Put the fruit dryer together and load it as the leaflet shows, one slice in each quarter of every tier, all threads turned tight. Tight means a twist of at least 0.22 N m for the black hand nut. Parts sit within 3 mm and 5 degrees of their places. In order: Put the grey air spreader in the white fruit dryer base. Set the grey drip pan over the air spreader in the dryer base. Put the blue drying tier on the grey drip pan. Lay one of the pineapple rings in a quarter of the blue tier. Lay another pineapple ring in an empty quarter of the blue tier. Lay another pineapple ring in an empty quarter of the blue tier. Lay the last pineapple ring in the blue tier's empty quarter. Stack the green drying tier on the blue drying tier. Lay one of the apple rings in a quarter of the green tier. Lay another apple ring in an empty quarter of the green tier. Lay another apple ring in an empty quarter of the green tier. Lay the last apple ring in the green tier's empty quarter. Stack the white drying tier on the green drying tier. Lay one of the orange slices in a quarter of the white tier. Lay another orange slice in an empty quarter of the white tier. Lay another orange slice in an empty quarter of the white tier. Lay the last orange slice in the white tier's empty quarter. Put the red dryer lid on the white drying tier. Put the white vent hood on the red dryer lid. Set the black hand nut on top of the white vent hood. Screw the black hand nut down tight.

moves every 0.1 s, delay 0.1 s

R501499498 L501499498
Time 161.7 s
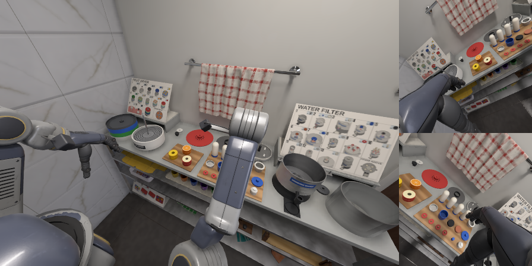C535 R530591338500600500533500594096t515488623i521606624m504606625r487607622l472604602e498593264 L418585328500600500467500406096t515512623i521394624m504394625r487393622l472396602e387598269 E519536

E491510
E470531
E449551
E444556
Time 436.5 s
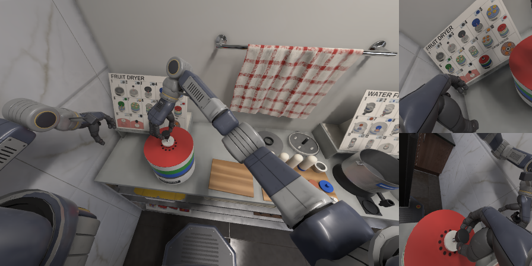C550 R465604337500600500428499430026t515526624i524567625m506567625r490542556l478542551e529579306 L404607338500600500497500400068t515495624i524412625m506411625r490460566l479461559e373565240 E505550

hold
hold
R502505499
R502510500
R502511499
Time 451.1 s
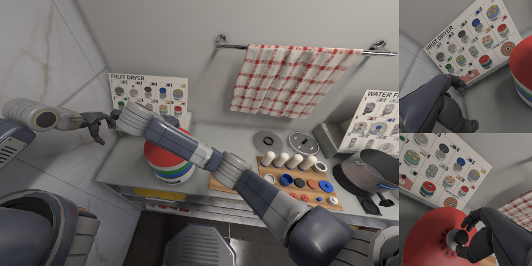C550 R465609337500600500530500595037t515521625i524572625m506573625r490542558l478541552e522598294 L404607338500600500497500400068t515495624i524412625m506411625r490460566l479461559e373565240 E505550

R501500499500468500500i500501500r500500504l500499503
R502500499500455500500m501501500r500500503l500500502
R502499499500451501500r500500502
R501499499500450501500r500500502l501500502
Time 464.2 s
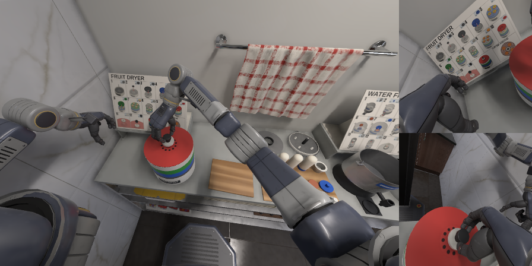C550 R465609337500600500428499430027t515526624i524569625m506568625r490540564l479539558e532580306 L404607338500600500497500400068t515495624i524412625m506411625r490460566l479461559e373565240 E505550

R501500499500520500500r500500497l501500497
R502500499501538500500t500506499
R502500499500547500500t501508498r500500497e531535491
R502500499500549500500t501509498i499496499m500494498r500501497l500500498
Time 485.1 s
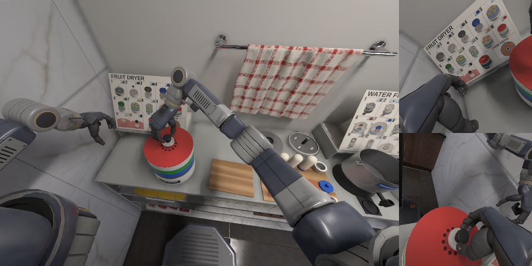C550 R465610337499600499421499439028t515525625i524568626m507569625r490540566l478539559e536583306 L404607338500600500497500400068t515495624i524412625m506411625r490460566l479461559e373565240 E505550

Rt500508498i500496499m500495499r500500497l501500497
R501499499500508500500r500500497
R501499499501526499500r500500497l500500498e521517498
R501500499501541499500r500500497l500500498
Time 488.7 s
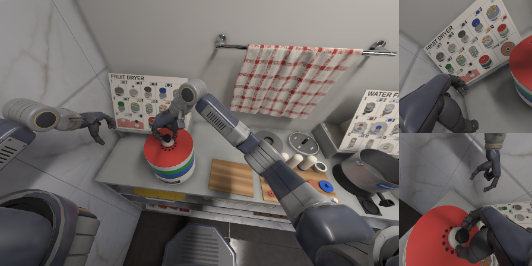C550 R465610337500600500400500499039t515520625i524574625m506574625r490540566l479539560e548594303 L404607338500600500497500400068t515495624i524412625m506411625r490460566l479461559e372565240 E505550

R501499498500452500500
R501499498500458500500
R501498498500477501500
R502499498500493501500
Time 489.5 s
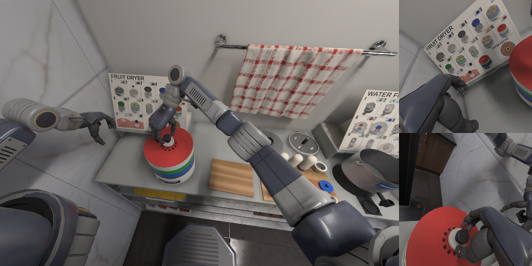C550 R465609337499600499429499430037t515520625i524573625m506573625r490540566l479539560e533579307 L404607338500600500497500400068t515495624i524412625m506411625r490460566l479461559e372565240 E505550

Rt500505500i500494500m500495500
Rt500504499i499496499m500497499l500500499
Rt500509498i499496499m500496498r500501498l500500498
Rt501512497i499495499m500495498r500500497l501500497
Ri499495499m500495498r500500497
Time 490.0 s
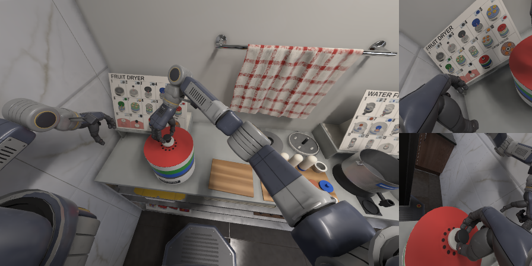C550 R465610337499600499429499430027t515526624i524568626m506568625r490540565l479539559e533579307 L404607338500600500497500400068t515495624i524412625m506411625r490460566l479461559e372565240 E505550

Ri499493498m500494498r500500497l501501497
Rr500500497
Rr500500497l500500498
Rt501511497r500500497l500500498
hold
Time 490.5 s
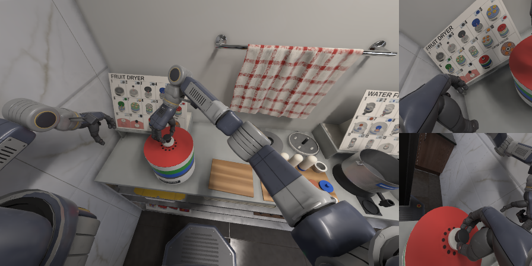C550 R465610337499600499429499430026t515526624i524568625m506568625r490540560l479540554e533579307 L404607338500600500497500400068t515495624i524412625m506411625r490460566l479461559e372565240 E505550

R501499499500502500500t501515496i499492498m500492498r500501498l500501498
R501499499500506500500t502522493i499489497m500489496
R502499499500509500500i499488497r500501498l500501498
R502499499500510500500t503522493
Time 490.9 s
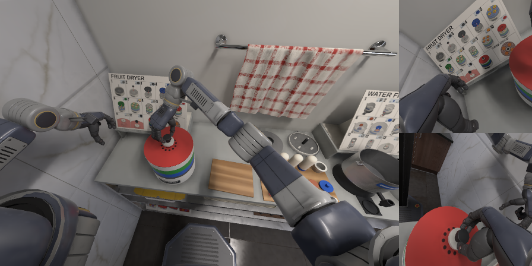C550 R465610337500600499425499434025t514527624i524567625m506568625r490541558l479541552e534580307 L404607338500600500497500400068t515495624i524412625m506411625r490460566l479461559e372565240 E505550

R501499499500511500500r499501499l500501499
R501499499501511500500
R501499499501511500500e511506500
R501499499500511500500m499489496r500502499
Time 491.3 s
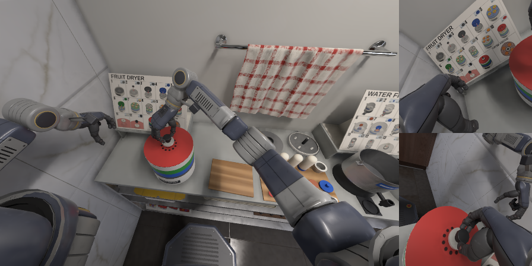C550 R465610337500600500415500447025t514527624i525567625m507568625r490542557l478542551e538584306 L404607338500600500497500400068t515495624i524412625m506411625r490460566l479461559e372565240 E505550

R501499499500511500500
R501499499500511500500
R501499499500511500500
R501499499500511500500t506521493
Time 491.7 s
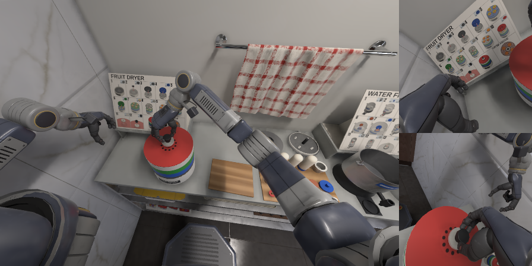C550 R465610337500600500407500464025t513527624i525567625m506568625r490543556l478542551e543588306 L404606338500600500497500400068t515495624i524412625m506411625r490460566l479461559e372565240 E505550

R501499499500511500500
R501499499501511500500
R501499499501511500500
R501499499500511500500
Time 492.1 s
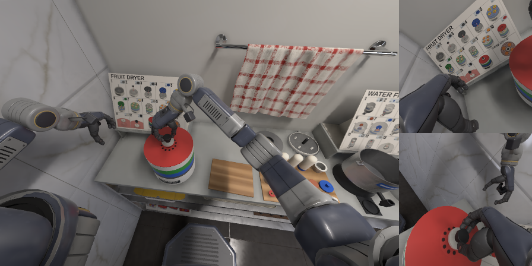C550 R465610337500600500402500478025t514527624i525567625m506567625r490543556l478542551e545590305 L404607338500600500497500400068t515495624i524412625m506411625r490460566l479461559e372565240 E505550

R501499499500511500500
R501499499500511500500
R501499499500511500500
R501499499500511500500
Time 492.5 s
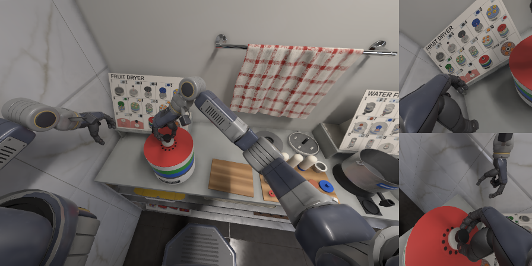C550 R465610337500600500400500494025t514527624i525567625m506567625r490543556l478542551e548593304 L404607338500600500497500400068t515495624i524412625m506411625r490460566l479461559e372565240 E505550

R501499499500511500500t507521494i497489497
R501499499500511500500
R501499499501511500500
R501499499501512500500
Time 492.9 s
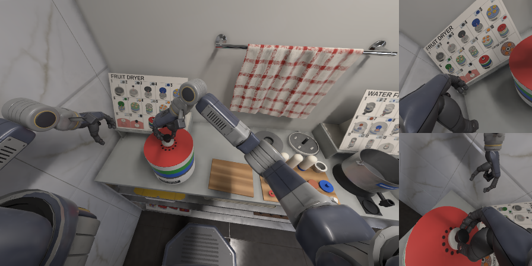C550 R465610337499600500401499510025t513527624i525566625m506567625r490543556l478542551e549595303 L404607338500600500497500400068t515495624i524412625m506411625r490460566l479461559e372565240 E505550

R501499499500512500500t508520494i497490497m500491497
R501499500500511500500e503500500
R501499500500511500500t509519494
R501499500500512500500
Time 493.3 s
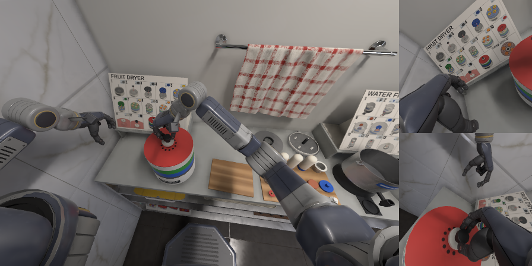C550 R465610337499600500404499528025t513527624i524567625m506567625r490543556l478542551e551597302 L404607338500600500497500400068t515495624i524412625m506411625r490460566l479461559e372565240 E505550

R501499499500512500500t510519495
R501499499500511500500t507521494i498489497
R501499499500511500500
R501499499500511500500
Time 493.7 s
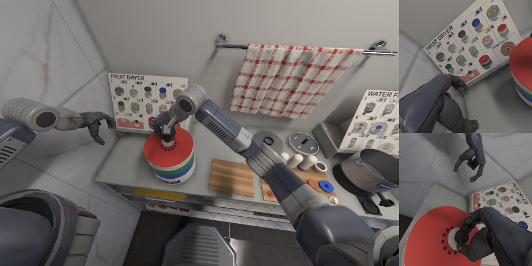C550 R465610337499600500409499542025t515527624i524567625m506567625r490543556l478542551e551598301 L404607338500600500497500400068t515495624i524412625m506411625r490460566l479461559e372565240 E505550

R501499499500511500500
R501499499501511500500
R501499499501511500500
R501499499500512500500
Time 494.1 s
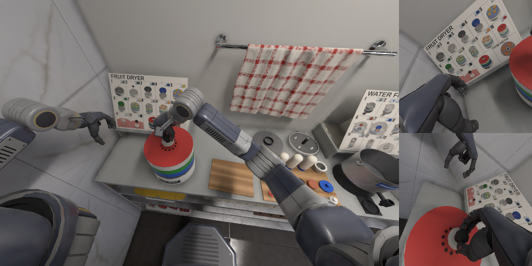C550 R465610337499600500417499556025t514527624i524567625m506567625r490543556l478542551e550599300 L404607338500600500497500400068t515495624i524412625m506411625r490460566l479461559e372565240 E505550

R501499499500512500500t509520494
R501499499500511499500
R501499499500510500500
R501499499500506500500
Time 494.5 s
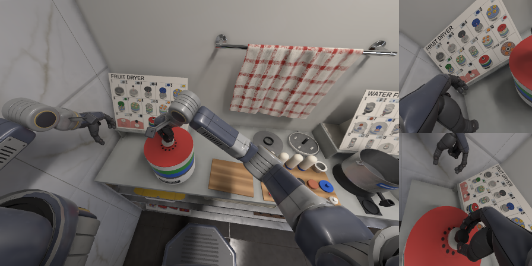C550 R465610337500600500428500569025t514527624i524567625m506567625r490543556l478542551e549599300 L404607338500600500497500400068t515495624i524412625m506411625r490460566l479461559e372565240 E505550

hold
hold
R501499499500505500500
R501499499500509500500
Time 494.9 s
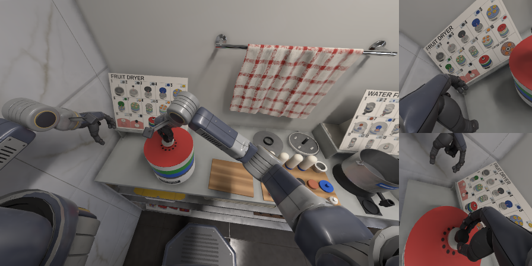C550 R465610337500600500430500572025t514527624i525567625m506567625r490543556l478542551e548599300 L404607338500600500497500400068t515495624i524412625m506411625r490460566l479461559e372565240 E505550

R501499499500510500500
R501499499500510500500
R501499499500510500500
R501499500501510500500t511520494e497496502
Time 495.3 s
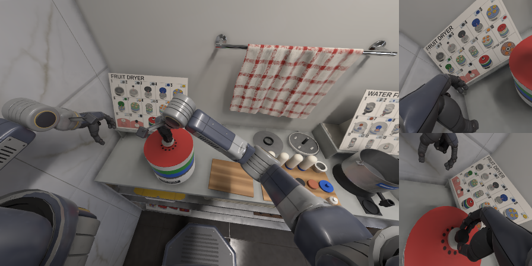C550 R465610337500600500441500580025t514526624i525566625m507567625r490543556l478542551e546599300 L404607338500600500497500400068t515495624i524412625m506411625r490460566l479461559e372565240 E505550

R502499500501510500500
R502499500500510500500
R501500499500510500500
R501500499500510500500
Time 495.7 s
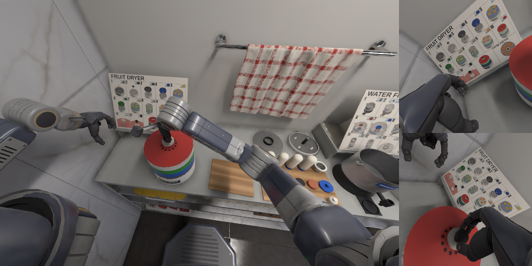C550 R465610337500600500453500588025t515526624i524566625m506566625r490543556l478542551e545598300 L404607338500600500497500400068t515495624i524412625m506411625r490460566l479461559e372565240 E505550

R501500499500510500500
R500499499500509500500
R501499499500506500500
hold
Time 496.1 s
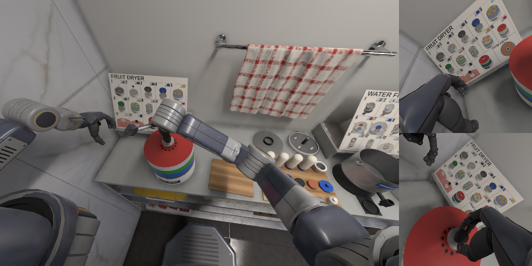C550 R465610337500600500464499593025t514526624i525566625m506566625r490543556l478542551e542598300 L404607338500600500497500400068t515495624i524412625m506411625r490460566l479461559e372565240 E505550

hold
Rt508515496i498492498m499495498
Rt503505499i499497499m500498499
Rt500499500i500501500m500501500
Rt500498500i500502500m500502500
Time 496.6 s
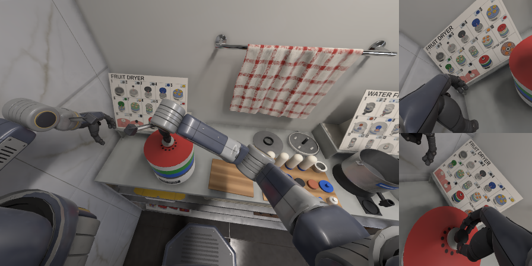C550 R465609337500600500465499594026t514526624i525567625m506566625r490543556l478542551e542598300 L404607338500600500497500400068t515495624i524412625m506411625r490460566l479461559e372565240 E505550

Rt500497500i500503500m500503500
Rt501496500i500504500m500504500
Rt501491500i500509500m500510500r500498503l501498502
Ri499508500r500496505l501497503
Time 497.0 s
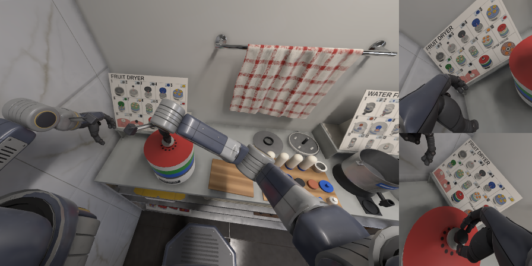C550 R465609337500600500465499594032t514522624i525570625m506569625r490543556l478542551e542598300 L404607338500600500497500400068t515495624i524412625m506411625r490460566l479461559e372565240 E505550

Rt501495500r500499505l500499504
Rr500499503l500499503
Rr500500502
Rr500500502l500500502
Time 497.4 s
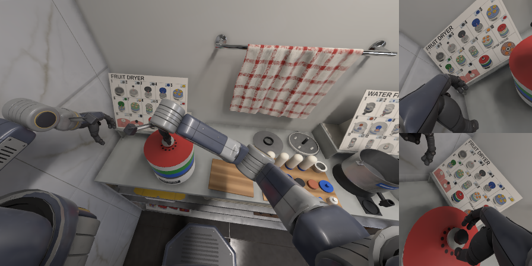C550 R465609337500600500465499594048t515515624i524578625m506578625r490541561l478539555e542598300 L404607338500600500497500400068t515495624i524412625m506411625r490460566l479461559e372565240 E505550

Rr500500502l500500502
Rr500500502
Rr500500502l501500502
R501498499r500500502
R501490499r500500502l501500502
R502481498t500496500i500504500m500505500l500500501
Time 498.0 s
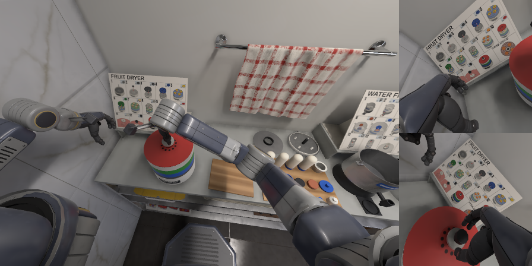C550 R465609337500600500465500594048t515515624i524578625m506578625r490540565l479539559e542598300 L404607338500600500497500400068t515495624i524412625m506411625r490460566l479461559e372565240 E505550

R510473496t500488500i500513500m500513500
R521470493t500485500i500515500m500515500
R534480490500499500500i500511500
R544493488e530508498
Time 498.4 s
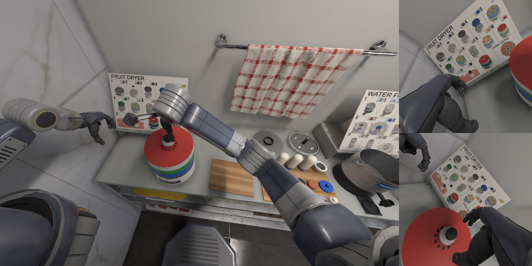C550 R471598335499600501465499594074t515503625i524592626m506591625r490540566l479539559e542594303 L404607338500600500497500400068t515495624i524412625m506411625r490460566l479461559e373565240 E505550

R548499487499498500500
R548499487
R547500487500499499500
R546500487500498499500e536509489
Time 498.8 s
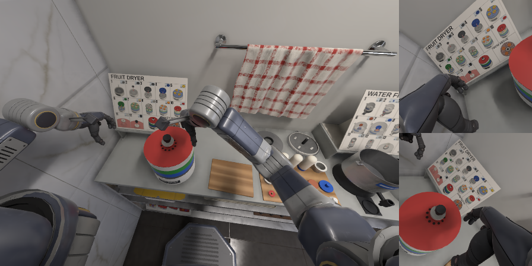C550 R491597330499600501463499593080t515499624i524594626m506594625r490540566l479539559e556599300 L404607338500600500497500400068t515495624i524412625m506411625r490460566l479461559e372565240 E505550

R545500487e544501491
R542500488e545494491
R532500491499499500500e537493491
R522499494e527493493
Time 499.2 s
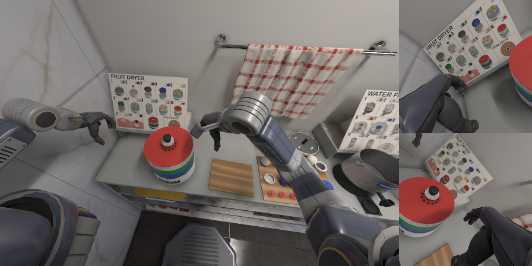C550 R510597325500600501462499592080t515499624i524594626m506594625r490540566l479539559e574601295 L404607338500600500497500400068t515495624i524412625m506411625r490460566l479461559e372565240 E505550

R511499496e514495496
R503500498e505498499
Re501500500
hold
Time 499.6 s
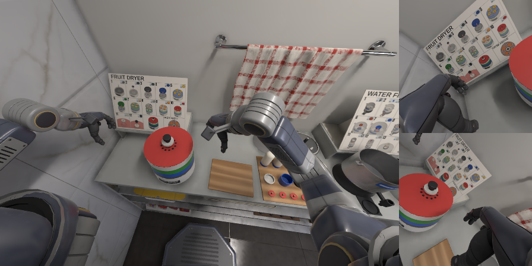C550 R514597324500600500461500592080t515499624i524594626m506594625r490540566l479539559e581599293 L404607338500600500497500400068t515495624i524412625m506411625r490460566l479461559e372565240 E505550

hold
hold
hold
hold
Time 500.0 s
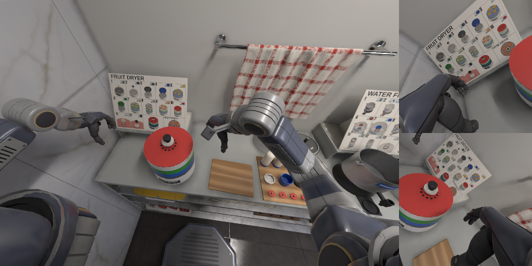C550 R514597324500600500461500592080t515499624i524594626m506594625r490540566l479539559e581599293 L404607338500600500497500400068t515495624i524412625m506411625r490460566l479461559e372565240 E505550

hold
hold
hold
hold
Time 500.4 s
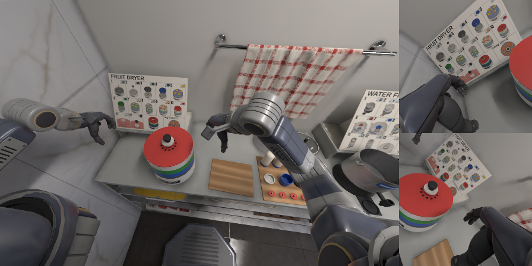C550 R514597324500600500461500592080t515499624i524594626m506594625r490540566l479539559e581599293 L404607338500600500497500400068t515495624i524412625m506411625r490460566l479461559e372565240 E505550

done
